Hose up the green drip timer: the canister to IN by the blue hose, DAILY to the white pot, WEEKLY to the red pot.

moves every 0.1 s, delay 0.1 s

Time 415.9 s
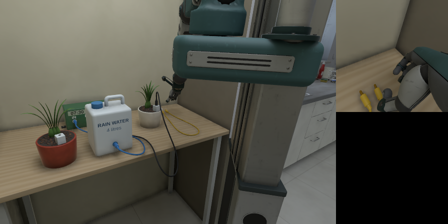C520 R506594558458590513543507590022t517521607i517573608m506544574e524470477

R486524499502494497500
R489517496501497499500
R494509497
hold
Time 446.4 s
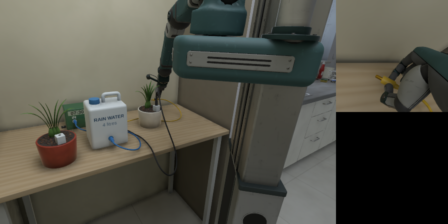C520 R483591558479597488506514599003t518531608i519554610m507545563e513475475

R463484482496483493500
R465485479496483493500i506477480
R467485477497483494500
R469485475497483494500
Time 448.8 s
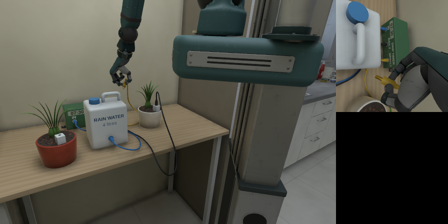C520 R454550480535592516408530526003t517531608i519554610m507545563e488414441

R533501457504492500500
R531510456504491499500
R527520456504489499500
R522528457503488498500
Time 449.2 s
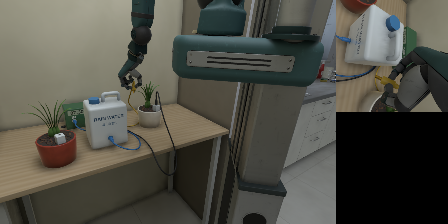C520 R468551462531591527405528517003t517531608i519554610m507545563e491407435

R515534459503487498500
R508538461504485499500
R501538464506484501500
R494536468506483503500
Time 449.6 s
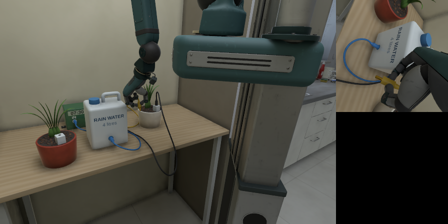C520 R474566446526588539404529499003t517531608i519554610m507545563e479420438

R487529472507484504500
R483523476507485505500t498512492i506476477
R483516481506487505500
R486510486505491505500
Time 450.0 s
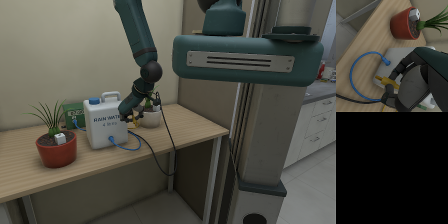C520 R469577436510585551405524480003t517531608i519554610m507545563e465439434

R492504493503495503500
R497501497
hold
hold
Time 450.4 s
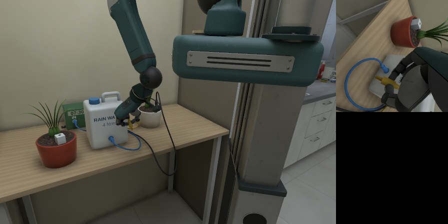C520 R466579434504584555406521474003t516531608i519554610m507545563e461444431

R493499495501497502500
R486498490503493504500
R480496484505489505500
R475495481507486507500
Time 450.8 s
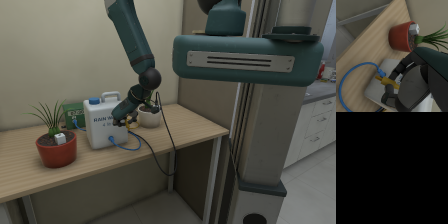C520 R462578431497582557407519469003t516531608i519554610m507545563e459445428

R471493480507485508500
R469492479507485509500i506476476
R466490480507486510500
R463487482508487511500
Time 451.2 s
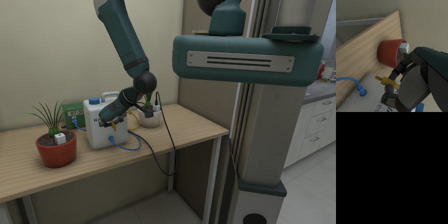C520 R449575422476575562413512452003t516531608i519554610m507545563e454447417

R460484484508488512500
R457482485508489512500
R456481485508489513500
R455481486509490514500t498511492i506476475
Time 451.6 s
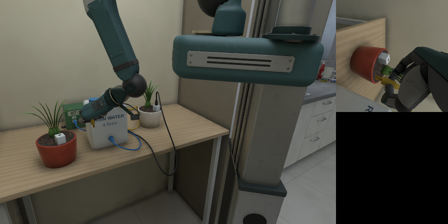C520 R431567415453561564421504438003t516531608i519554610m507545563e452446407

R455483487508491514500
R456487488508492514500
R462498490507494512500
R472510492505496509500
